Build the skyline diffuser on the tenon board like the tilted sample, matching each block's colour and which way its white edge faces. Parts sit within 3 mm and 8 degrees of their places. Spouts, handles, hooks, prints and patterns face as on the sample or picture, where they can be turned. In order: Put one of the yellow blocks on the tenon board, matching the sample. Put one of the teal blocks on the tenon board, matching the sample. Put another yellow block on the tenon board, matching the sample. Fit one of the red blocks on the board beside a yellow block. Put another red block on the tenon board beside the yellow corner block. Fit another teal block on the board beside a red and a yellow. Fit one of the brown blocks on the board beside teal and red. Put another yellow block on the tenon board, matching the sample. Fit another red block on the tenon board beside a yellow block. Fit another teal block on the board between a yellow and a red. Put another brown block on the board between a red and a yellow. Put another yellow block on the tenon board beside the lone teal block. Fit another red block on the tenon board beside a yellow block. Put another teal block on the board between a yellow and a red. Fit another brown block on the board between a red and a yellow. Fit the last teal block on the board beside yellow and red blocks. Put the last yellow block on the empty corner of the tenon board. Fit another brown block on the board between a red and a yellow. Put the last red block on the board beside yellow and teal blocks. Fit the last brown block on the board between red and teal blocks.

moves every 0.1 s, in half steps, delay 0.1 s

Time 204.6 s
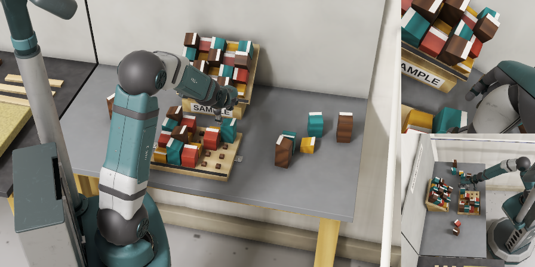C542 R506787594500598517560486579031t515515624i515578625m506543574e457682502

R623510503526550521500
R623514503528550522500
R623516503530550522500
R623516501530548522500
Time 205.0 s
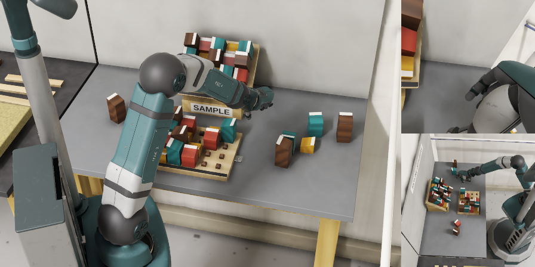C542 R529788597493593536586487550031t515515624i515578625m506543574e467687507

R623516501530546520500
R623516503530544520500
R623516503530542518500
R619516503526536515500
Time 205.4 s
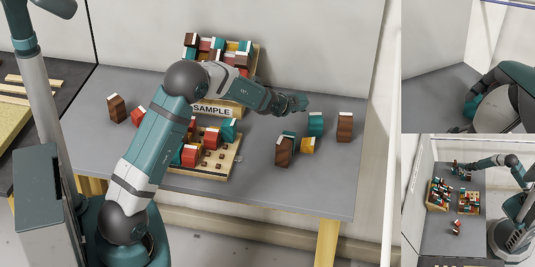C542 R554791599495582556598494517031t515515624i515578625m506543574e479696512

R595514502519526508500
R564508500513516506500
R532504498
hold
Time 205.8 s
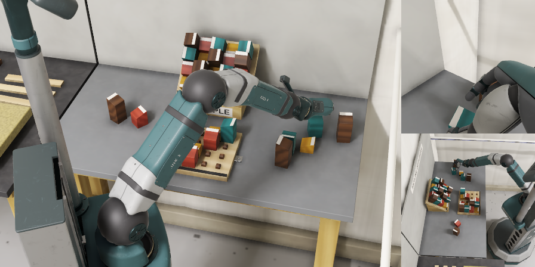C542 R571793600500575566600500500031t515515624i515578625m506543574e488705515

hold
R502500498500500500500
hold
R500500498
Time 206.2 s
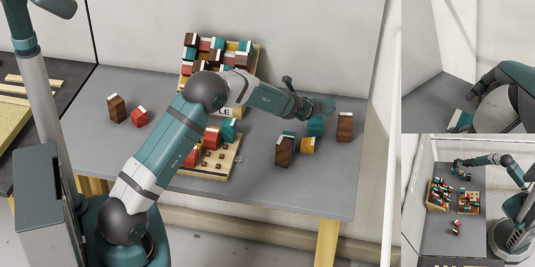C542 R572793600500575567600500500031t515515624i515578625m506543574e489706515

R500502498
R500512498
R500526500
R500538500
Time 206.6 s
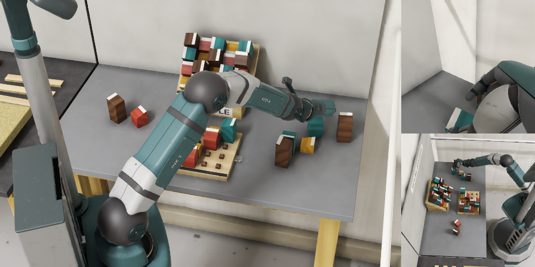C542 R572794600500575567600500500031t515515624i515578625m506543574e489706515

R500544500
R500536498
R500522498t500505500i500495500
R500510500
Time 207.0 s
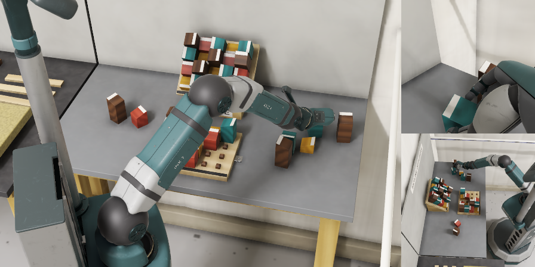C542 R572803600500575566600500500031t515515624i515578625m506543574e492710517

Rt500505500
R500500500t500504500i500496500
Ri500496500
Rt500504500i500496500
Rt500502500i501498500
Rt500503500i501497500m500500497
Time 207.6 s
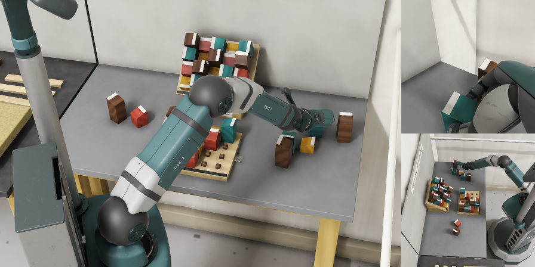C542 R572803600500575567600500500023t515520624i515573625m506543574e492711517

R500500500498498500500t500504499i501496499
R500498502488492499500m500500497
R501496504476484499500t500504499i500495499m500500497
R503496506466476498500
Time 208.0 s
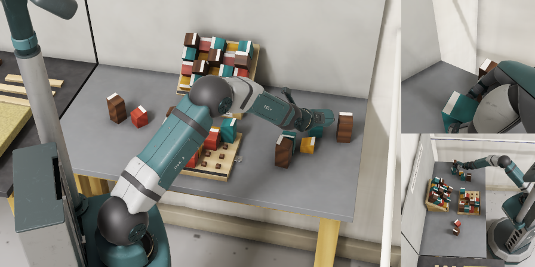C542 R572803600499576565600500501022t515521624i516572625m506543571e492711517

R503496506460468495500
R501496506461464493500
R501496506461462491500
R501498508465460488500
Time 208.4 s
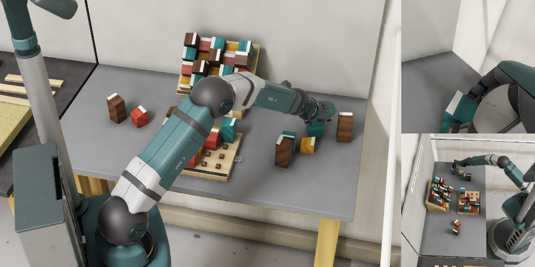C542 R572803600491591540597500523022t515521624i515572625m506543569e493713518

R499498508468458486500
R497498506470458484500
R497498506472458482500
R495500505474456481500
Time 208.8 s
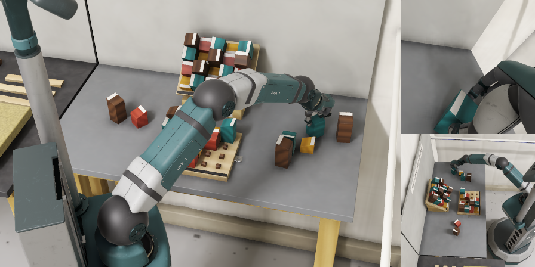C542 R572803601492599514586499551022t515521624i515572625m506543569e494716521

R495500505476458481500
R496500503480464481500
R498500504486472484500
R498500502493484491500
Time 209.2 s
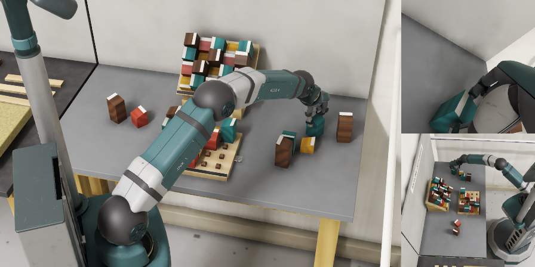C542 R572803601504600497567500574022t515521624i515572625m506543569e494718522

R500500500496494498500
R500500500
R500500500500500500500
hold
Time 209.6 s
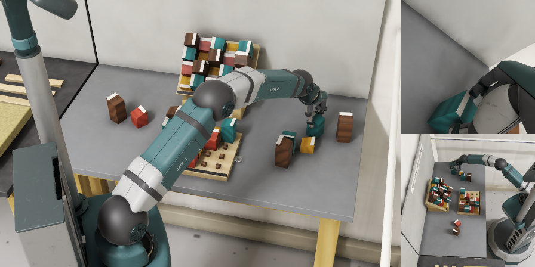C542 R572803601509599493561500579022t515520624i515572625m506543569e494718523

hold
R500498500t501506499i500495499
R498494500t501511498i501490498m500500499
R496476501t502517497i502485497m500500497
R486456502500498500500
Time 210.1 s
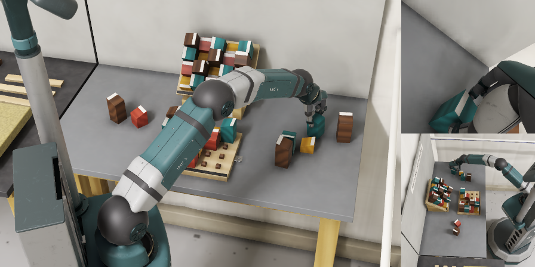C542 R572802601509599493561500579021t515521624i515572625m506543568e493718522

R455438508500494500500i502485497m500500497
R419434516502492500500t501515497m500501497
R395442521502488502500
R382456522500486502500
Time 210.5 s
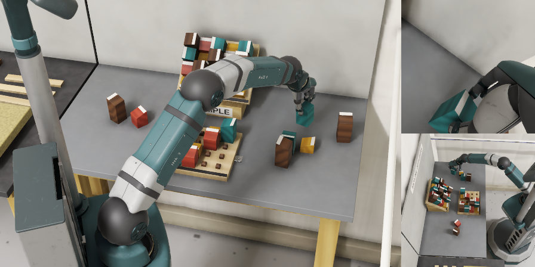C542 R563792603509599494559499581020t516522624i515572625m506544565e487709520

R379466517500486502500
R375466513500486502500
R374468506500484502500
R373470500500484502500
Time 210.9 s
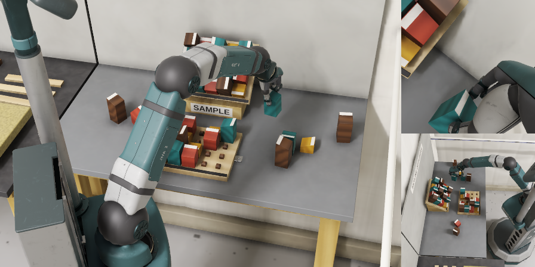C542 R539784606509600496550499587021t516522624i515572625m506544564e474696517

R374472494500484502500
R372472488500486504500
R373472484500484504500
R373478482500484502500
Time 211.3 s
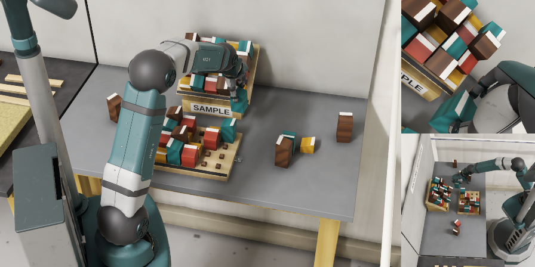C542 R510777605508600498539499592021t516522624i515572625m506544564e461687509

R377498483500482502500
R387522484500484502500
R425538491500490502500
R462542497500494502500
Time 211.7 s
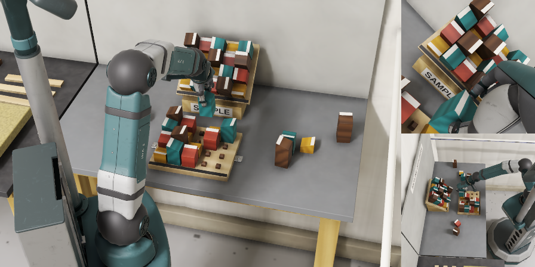C542 R489777601507600499528499596021t516522624i515572625m506544564e452681501

R486528502
hold
R498500500
hold
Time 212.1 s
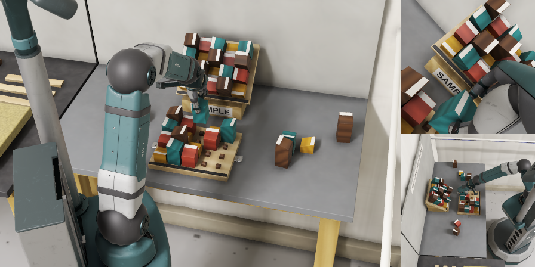C542 R484783601507600499526499597021t516522624i515572625m506544564e451681503

R500500500
R500506500
R500514500
R500522500
R500526500
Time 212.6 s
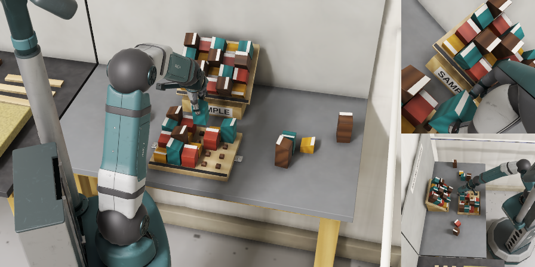C542 R484785601507600499526499597021t516522624i515572625m506544564e452682504

R500530500
R500532498
R500534498
R500532500
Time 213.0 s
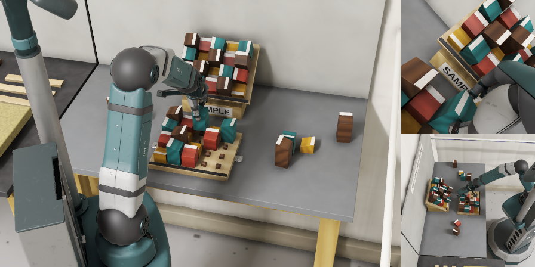C542 R484791601507600499526499597021t516522624i515572625m506544564e453683507

R500528500
R500520500
hold
R500502500
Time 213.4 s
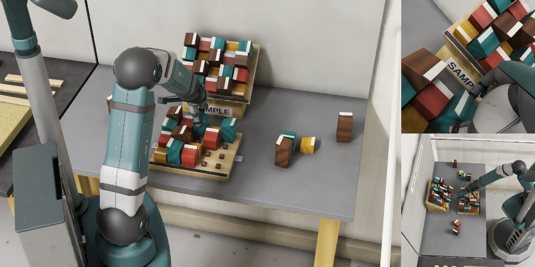C542 R484796601507600499526499597021t516522624i515572625m506544564e454685510

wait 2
R500504500t501524493i503475492
R502508500t502535487i505465486
R502512498t503536487i506464486
R502518498i506464485
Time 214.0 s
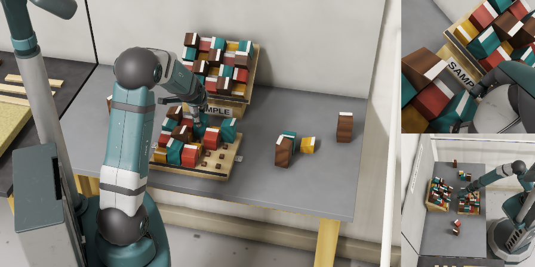C542 R484797601507600499526499597020t515523624i515571625m506544564e454685511

R502522498t504536487m500501499
R502526498t505536486
hold
hold
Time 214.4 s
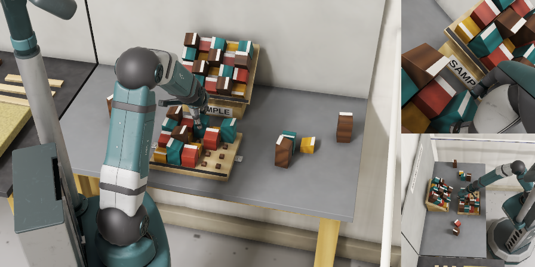C542 R484799600507600499526499597020t515523624i514571625m506545563e455686512

R500516498
hold
R500514500t503528491i505472491
R500508500t501510498i502490498
R502502500t500499500i500501500
